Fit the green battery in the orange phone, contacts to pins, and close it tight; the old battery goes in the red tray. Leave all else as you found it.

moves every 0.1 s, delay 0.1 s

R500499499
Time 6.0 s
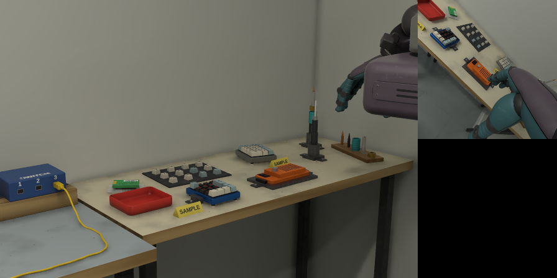C514 R586567595500600500423500564096t515488623i521606624m504606625r487607622l472604602e638441542

B504498500
B513493500
B527487500
B540481500
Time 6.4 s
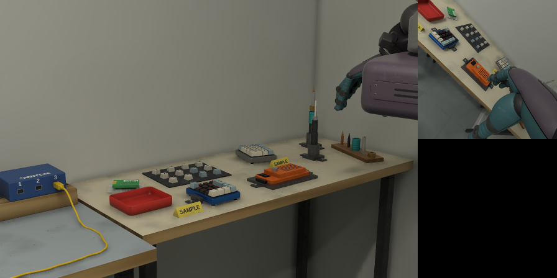C514 R585566599500600501423499564096t515488623i521606624m504606625r487607622l472604602e635441547

B549476499
B554473499
B555472499
B552474500
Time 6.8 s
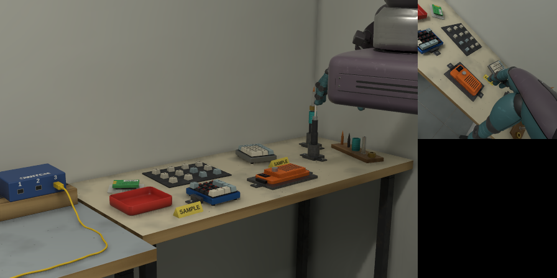C514 R576567619500600500423500564096t515488623i521606624m504606625r487607622l472604602e628441563

B545478500
B536483500
B523489499
B510495500
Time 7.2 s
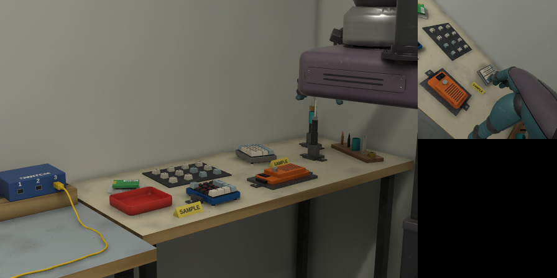C514 R568567638500600500423500564096t515488623i521606624m504606625r487607622l472604602e620441583

R501499497
hold
hold
hold
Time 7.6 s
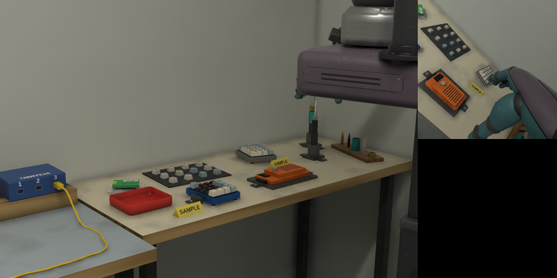C514 R568566638500600500423500564096t515488623i521606624m504606625r487607622l472604602e619441585

hold
hold
hold
hold
hold
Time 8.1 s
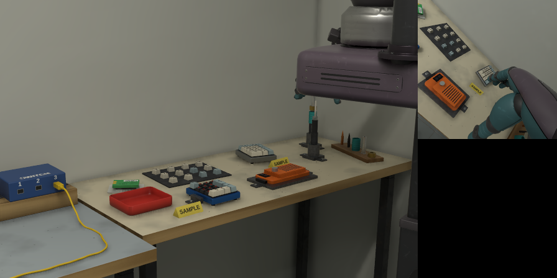C514 R567567639500600500423500564096t515488623i521606624m504606625r487607622l472604602e618441586

Ri501500500r500492501l500499501
Ri502500500m501500500r500462496l502480507
Rm502500500r502437471l505448498
Ri502500500m502500500r502447450l507438471
Rr502474452l505459452
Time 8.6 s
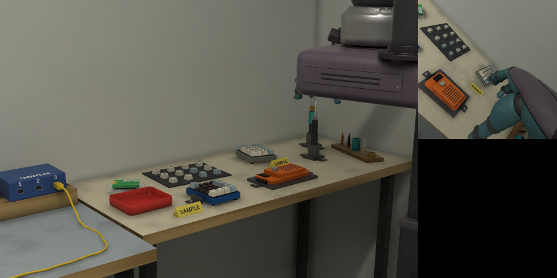C514 R567567639500600500423500564096t515488623i523605624m505606625r487565615l474579609e618441586

Rr501496473l502487464
Rl500500483
Rr500501497
R497503498500505500500t500511501i500485501m500488500r500500499l500501497
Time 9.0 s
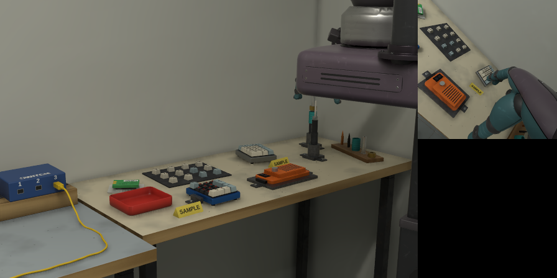C514 R567567639500600500423500564096t515488623i524605624m506606625r490540567l478538563e618441586

R492508496500514500500t500512501e553541491
R487513493499524500500t500514501i500488500m500488500e579574488
R484515494500535500500t500512500i500489500m500488500e579596493
R481516495501542500500t500512500i500488500m500488500e555603506
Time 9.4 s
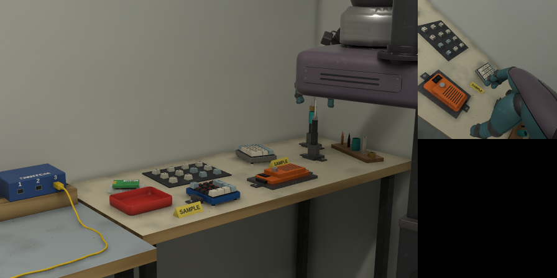C514 R565570638500600499431501572077t515500624i524590625m506594625r490540566l478539560e630450584

R477518496502548500500t500512500i500488500m500488500e524601523
R473521495502551499500t500511500i500488500m500488500e497590540
R473522494502552499500t500510500i500488500m500488500e474580550
R474522493501552499500t500509500i500494500m500488500e457569555
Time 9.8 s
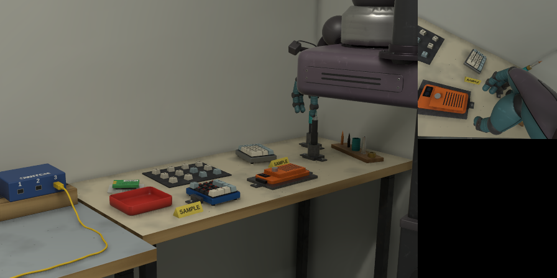C514 R559575636500600499473501596048t515515625i524576626m506579625r490540566l478539560e643481589

R476522492501552499500t500509500i500496500m500495500e446562552
R477522491501552499500t500503500m500496500e439558547
R478522491500552498500t500503500
R477522491500552498500t500505499i499496499m500496499r500500499l501500499e431535538
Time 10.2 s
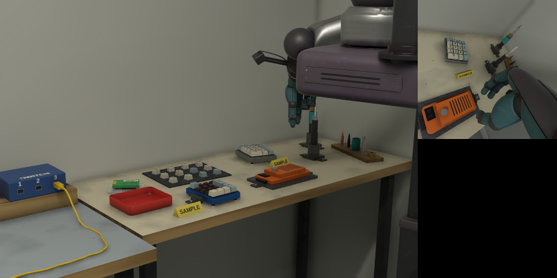C514 R551582635498600500530501596029t515524625i524568626m506569626r490540566l478539560e630502604

R477522491499552498500t500501500i500499500m500499500r500500499l501500500e426513536
R477522491500550498500t500501500r500501500e424494533
R479519492500546498500t500499500r500500501e434490525
R482515493501539499500i500501500m500501500e447491517
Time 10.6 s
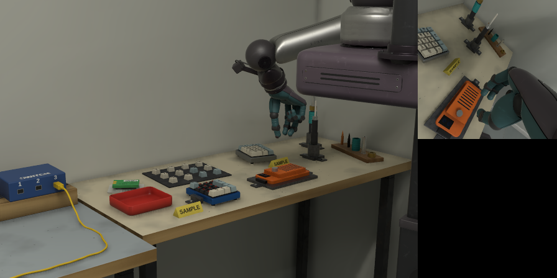C514 R543590632499600500580501559025t515527624i524566626m506567625r490540566l479539560e603509618

R489509495501526499500e465492510
Re481495505
R498501499500505500500
hold
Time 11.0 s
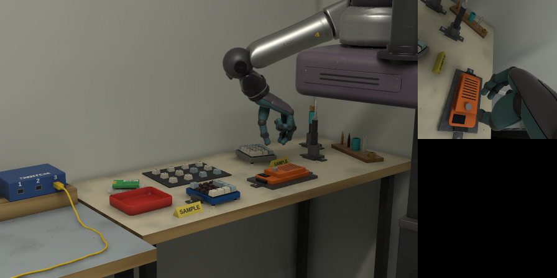C514 R539594631500600501594499534026t515526624i524567626m506567625r490540567l479539560e594507620

hold
R500500499500502500500
R501503499500510500500e492495502
R501506500500522500500e486491503
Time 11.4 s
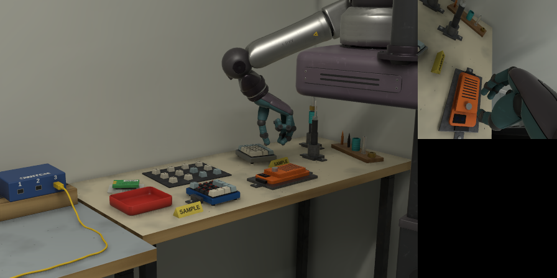C514 R539594631500600500595500533026t515526624i524567626m506567625r490540567l479539560e593507621

R501510501500537500500e476484505
R501512501500550500500e481495503
R500515501500558500500e488510501
R501515501500561500500e500522498
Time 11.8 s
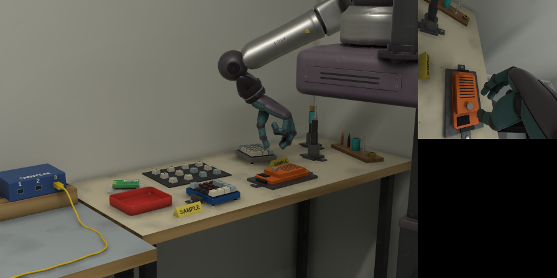C514 R539597631500600500600500501026t515526624i524567626m506567625r490540567l479539560e588504622

R501517501500562500500e509530495
R502516501500563500500e516531493
R501517500500563500500e521531491
R501516500500561500500e526528489
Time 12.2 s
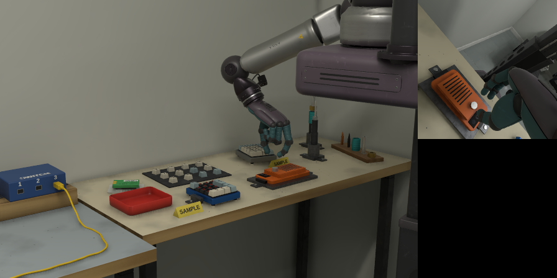C514 R539602632500600500578500438026t515526624i524567626m506567625r490540567l479539560e589512621

R501514500500553500500
R501511501500543500500
R501507500500528500500
hold
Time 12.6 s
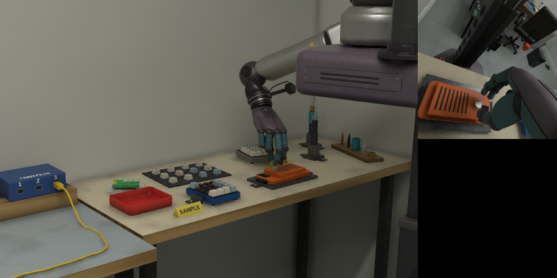C514 R540607632500600500524500403026t515526624i524567626m506567625r490540567l479539560e598521617

hold
hold
hold
hold
hold
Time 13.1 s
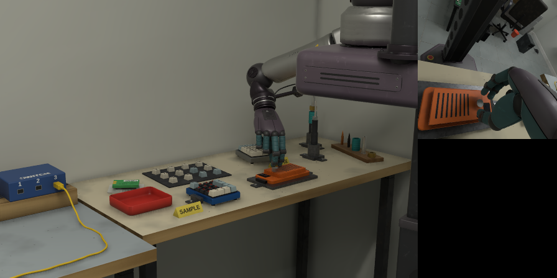C514 R540608632500600500516500401026t515526624i524567626m506567625r490540567l479539560e599521616

hold
R501499498
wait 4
R501504499
R501509499
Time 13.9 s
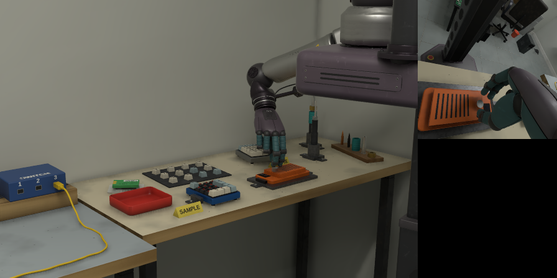C514 R540608632500600500516500401026t515526624i524567626m506567625r490540567l479539560e600521616

R501513499
R500514499
hold
R500505499
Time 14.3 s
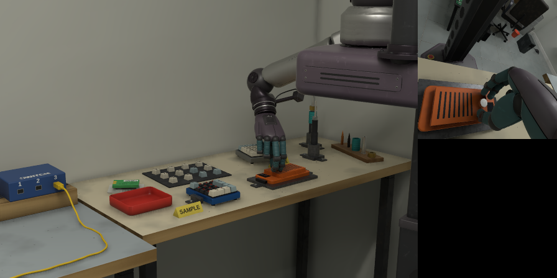C514 R540612632500600500516500401026t515527624i524567626m506567625r490540567l479539560e598523616

hold
hold
R500501499t500504500i500495500m500495500
R500499499
Ri500494500m500495500
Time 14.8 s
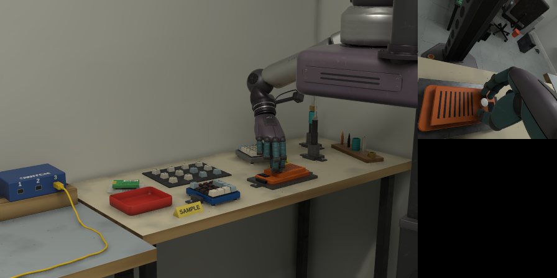C514 R540612632500600500516500401023t515527624i524566626m506565625r490540567l479539560e598523616

Rt500504501i500493500m500495500
Ri500494500m500495500
R500500499500498501500t500504500i500494500m500495500
R500500499500488501500t500506499i500498499m500499499
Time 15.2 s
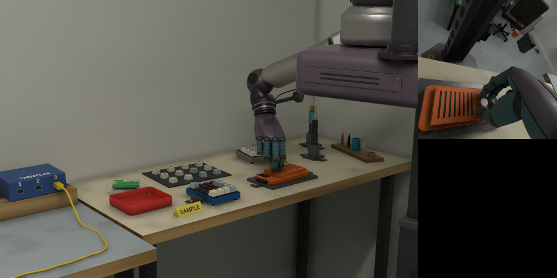C514 R540612632500600500516500401014t515531625i524560626m506560626r490540567l479539560e598523616

R500500499500477500500t501510497i499494498m500496498r500500499l500500499
R500500499501467500500t501517494i498491496m500492496r500500497l500500497
R500500499501462500500t502522491i497487495m500489495
R500500499500456500500r500500497l501500497e477490507
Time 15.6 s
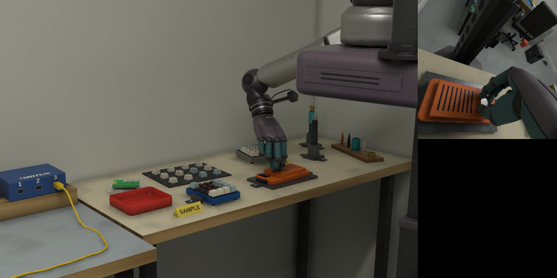C514 R540612632500600500534500406008t516535624i524558626m506558625r490540565l479539559e595522618

R500499499500450500500t501521491i497487495m499489495r500500497l501501497
R500500499500440500500r500500497
R500500499500432500500r500500497l500500498
R500500498500425500500r500500497l500500498e481472507
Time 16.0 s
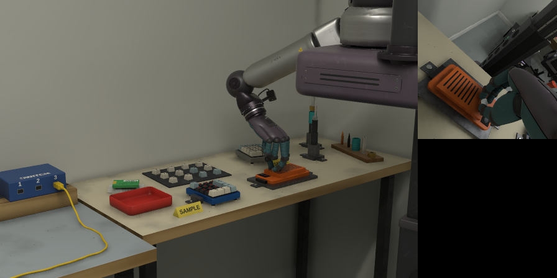C514 R540612632499600500583501444006t515536624i524558625m506557625r490540561l479540555e586516621

R500500498500422500500
R500500498500421500500t502521492r500501497l500501498e495469504
R500499498500421500500
R500500498501421500500
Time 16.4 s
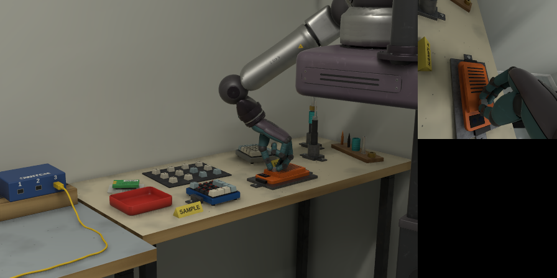C514 R540612632500600500597500525006t515536624i523557625m505557625r490540558l479541552e583505622

R501500498501421500500t501520493i498488496m500491496r500501499l500501499e508461500
R501499499500421500500e516460498
R501499499500421500500
R501499498500421500500t502519493i498491497m500492497r499502499e527463493
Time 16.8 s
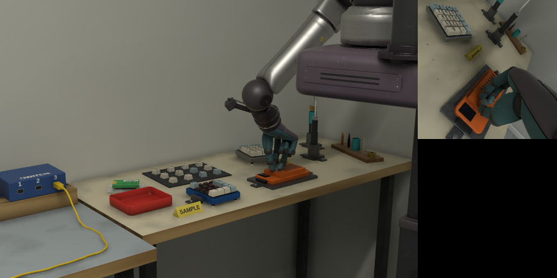C514 R540612632500600500543500590007t514535624i524556625m505557625r490541557l478542551e587493622

R501500498500421500500t503518494i498493497m500494497
R501500498500421500500t503516494i499494497e540473488
R500500498500421500500t502515495m500495498
R501499498500423501500i499494498
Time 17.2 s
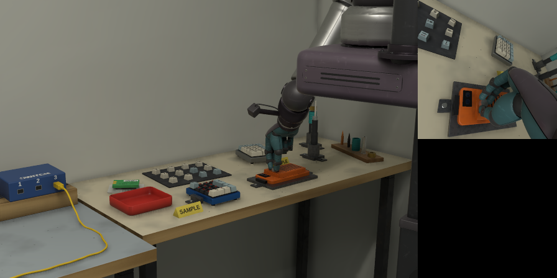C514 R540612632500600500459500591007t514534624i524556625m505557625r490543556l478542551e597483619

R501500498500425501500t503519493i498493498m500494497
R501500498500427500500t504520493m500493496
R502500500501429500500t504519493e571564469
R503500501501429500500m500493497
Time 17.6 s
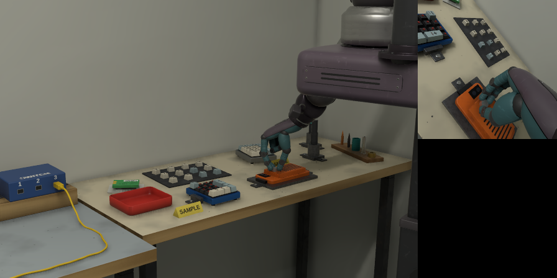C514 R540612631500600499405500532007t513534624i523555625m505557625r490543556l478542551e620492611

R502500501501427501500
R501500501500424502500
R500500501499422501500
R499500501499422501500i498491497m500491496
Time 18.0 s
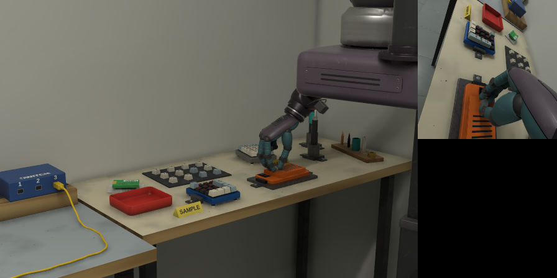C514 R541612632501600501412501453007t514536624i523557625m505558625r490543556l478542551e620508611

R498500501499422500500e433513528
R498500501499421500500
R498500500499421500500
R498500500499425500500e435497516
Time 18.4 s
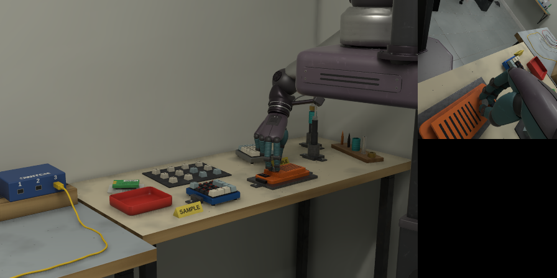C514 R541612632500600501479501402006t515536624i523557626m505557625r490543556l478542551e599510619

R498500500499433500500
R498499500500449499500t501509497i499495498m500496498
R498499500500469499500t500501500i500501500m500501500
R499499499500485500500t500498500i500502500m500502500
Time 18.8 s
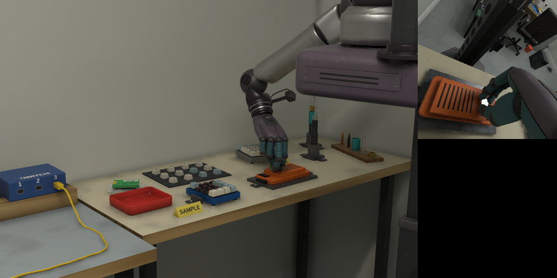C514 R540611632500600500547500412007t515535624i523557626m505557625r490543556l478542551e585507622

R499499499t500496500i500504500m500504500
Rt500491500i500510500m500509500r500499502l500499501
R499499499i500510499m501509500r501497503l500500503
Rt500496500i500506499m501505500r500498506l500499504
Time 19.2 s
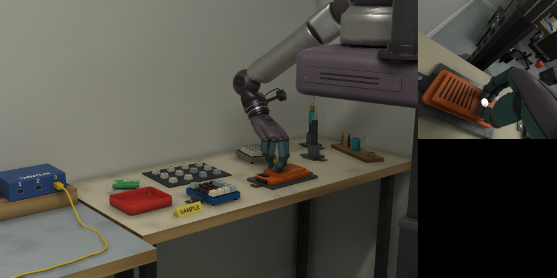C514 R540611632500600500554500416017t515531624i523562626m505562625r490543556l478542551e584507622

Ri500501500r500499504
Rl501498505
Rr500500502l501498503
R500499499500509500500r500500502l501499503
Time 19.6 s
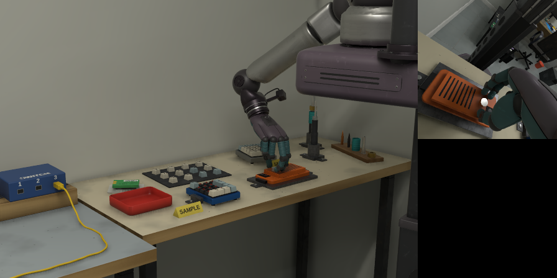C514 R540611632500600500554500416026t515526624i524568625m506568625r490540562l478540556e584507622

R500499499501525500500r500500502e516507498
R501499499501544500500r500500502
R502499499500561500500r500500502l500500501e547511491
R502499499500571500500r500500502
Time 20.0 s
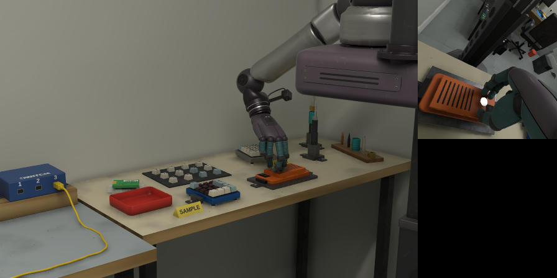C514 R540611632500600501528501404026t515526624i523568626m506568625r490540564l479539559e592509621

R502499499500577500500e566507481
R501499499500579500500
R501499499500580501500
R501498498500580501500
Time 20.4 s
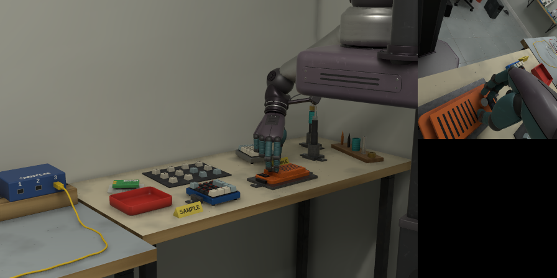C514 R540611632501600501458501409026t515526624i523568626m506568625r490540566l478539560e607510616

R501498498500580501500e554479472
R501498497500578501500
R500499497500574502500
R499499496500570502500
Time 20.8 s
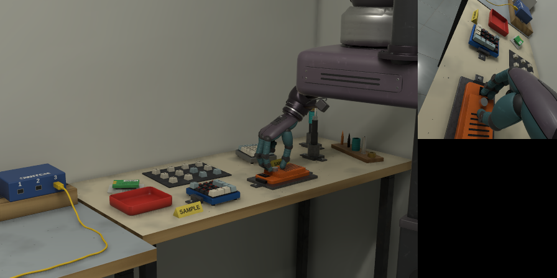C514 R541611632502600500404502474026t515526624i523568626m506568625r490540566l478539560e624504608

R498498497501569502500e436432528
R499498498501569501500
R502498501502572499500e413461527
R505499502502575498500
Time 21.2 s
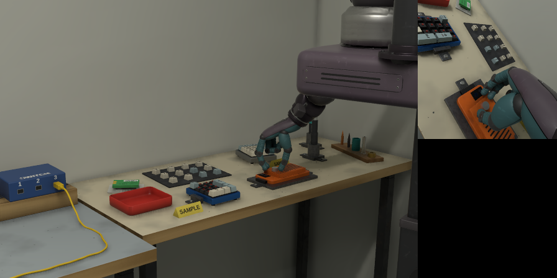C514 R539611631498600498412499548026t515526624i523568626m506567625r490540566l478539560e611485614

R506499501501578497500e432500516
R506500499501579497500e443512513
R504500497500579497500e455522510
R502500496500579497500e464528508
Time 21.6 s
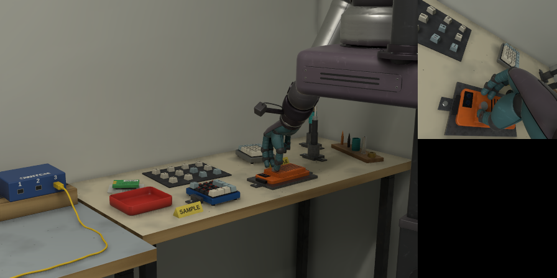C514 R539611633498600500487499599026t515526624i523568626m506567625r490540566l478539560e586484621

R501500495499579498500e473532506
R500500495499579499500e480536504
R499500495499579499500e487537503
R498500496499579499500e492539501
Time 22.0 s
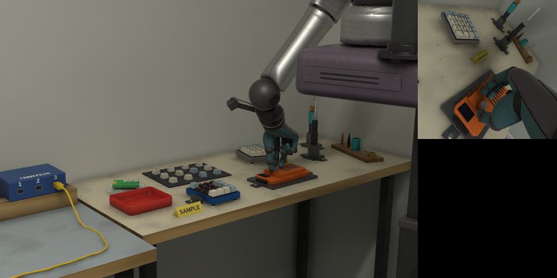C514 R540611633499600501559500581026t515526624i523568626m506567625r490540566l478539560e580492622

R498500497499579500500
R499500498499580500500
R500500499499579500500
R500499499499579500500e518531496
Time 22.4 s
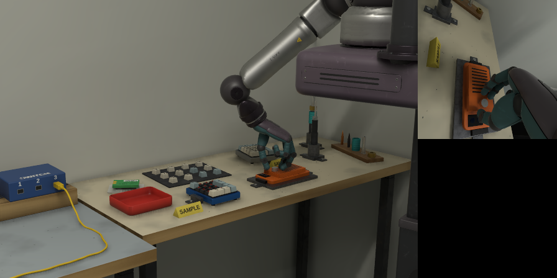C514 R540611632500600501600500506026t515526624i523568626m506567625r490540566l478539560e579503623

R500499500499579500500
R500499500499578501500
R501499500500573500500
R501499499500564500500t500502501i500496500m500497500
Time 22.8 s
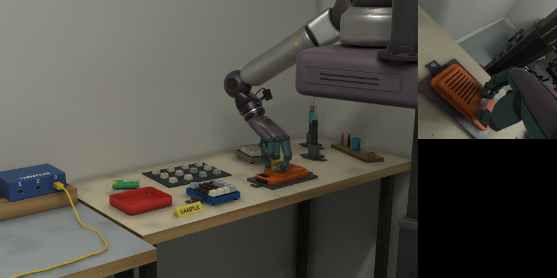C514 R540611632500600500561500421026t515526624i523568626m506567625r490540566l478539560e589514621

R501500499500546500500t500504501i500494500m500495500
R501501499t500504500i500494500
Rt500506500i500494500m500495500
Rt500506500i500494500m500495500
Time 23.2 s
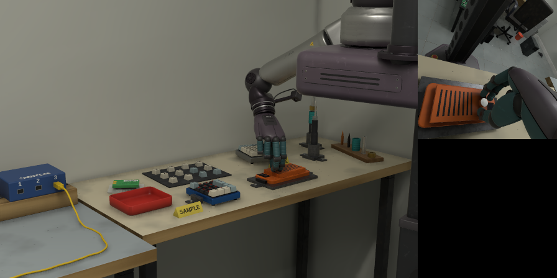C514 R540611632500600500516500401017t515530625i524562626m506563625r490540566l478539560e596516619

R500500499m500495500
Rt500501499i500498499m501500500
Rt501508497i499495498m500497498r500500499l501500499
Rt501515495i498492497m500494497r500500497l501500497
Rt502518493i498489496m499492496
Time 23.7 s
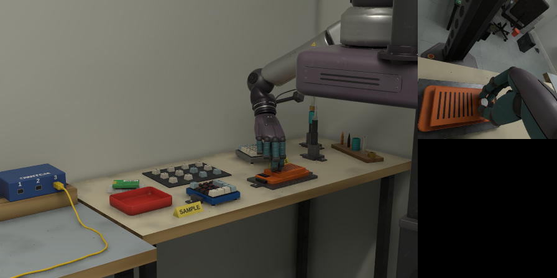C514 R540612632500600500515500401010t515535624i524559626m506560625r490540566l479539560e596516619

R500500499500499500500r500500497l501500497
R500499499500487500500t501513495i498491497m500494497r500500497l501500497
R500499499500470500500
R499499499500450500500r500500497l500500498e468492507
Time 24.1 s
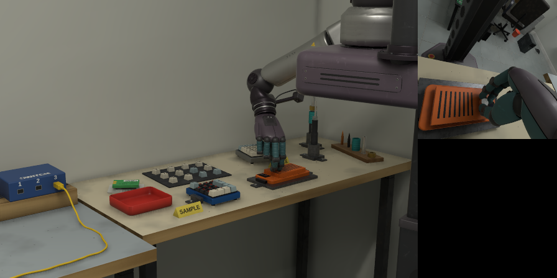C514 R540612632500600500521500402007t515536623i524558625m506559624r490540561l479539555e594516619

R499499499500436500500l500500498
R499499498500427500500t501515495m500493497r500501497l500500498
R499499498500422500500t502517494i498490496m499492497l500501498
R500499498500420500500t502519493i498489496m499491496
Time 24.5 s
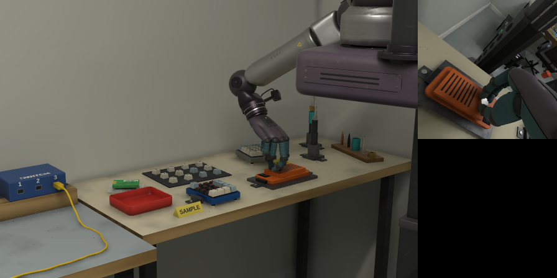C514 R540612632500600500571500429007t515536624i524558625m506559624r490540559l479539553e585513621

R500499498500420500500t502520492i498488495r499501499l500501499e481470504
R500499498500420499500l500501499
R501499498500421499500r500501499e493469501
R501499498500421499500
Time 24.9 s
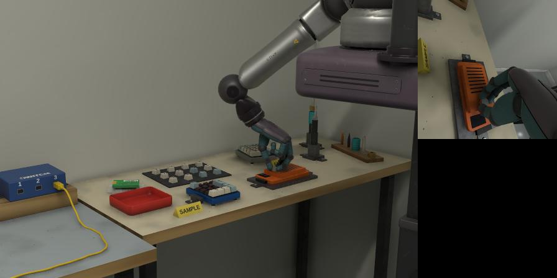C514 R540612632500600500598500520006t515536624i524557625m505558624r490541557l478541551e578500623

R501499498500421500500e507464499
R502499499500421500500i498490496r499501499l500501500
R502499499500421500500e518466496
R502499499500421500500
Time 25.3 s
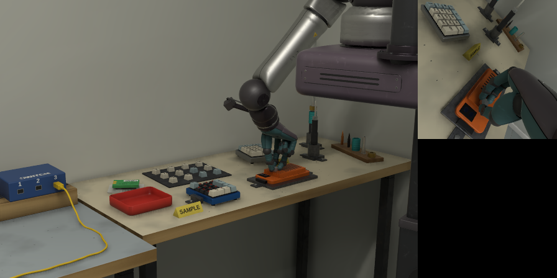C514 R540612632500600500557500582006t515536624i524556625m505558624r490542556l478541551e579492622

R501499499500421500500e535473492
R501499499500421501500
R501499500500421501500
R501499499500423501500
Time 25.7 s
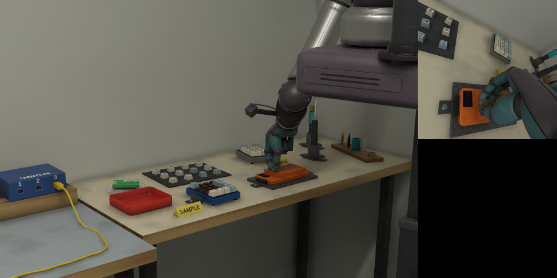C514 R540612631500600500464500593006t515535624i524555624m505557624r489543556l478542551e592481619

R501499499500426501500t502522491i498493497r500501500
R501500499500430500500
R503500501501433499500e591568464
R503500502502435500500e565574469
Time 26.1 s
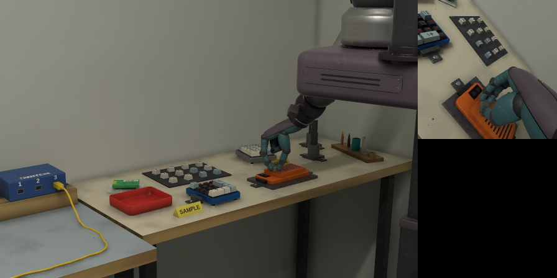C514 R540612631499600499411500546006t512535624i523554624m505558624r490543556l478542551e610484615

R502499503501432501500t506523491i499495498
R501499503500428502500
R499499503499424502500
R498499502498422501500t503520492i498492497m500490495e450528524
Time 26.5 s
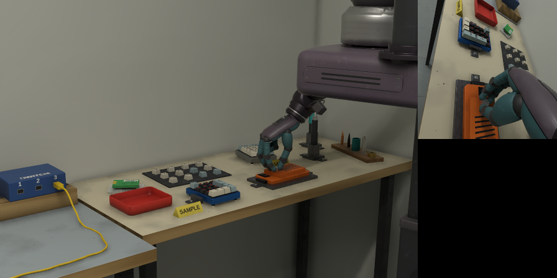C514 R541612632501600501407502463006t515537623i524556624m505559625r490543556l478542551e622508609

R498499501498421501500
R497499501499421500500
R497499500499421500500e427501525
R497499500499423500500e433501519
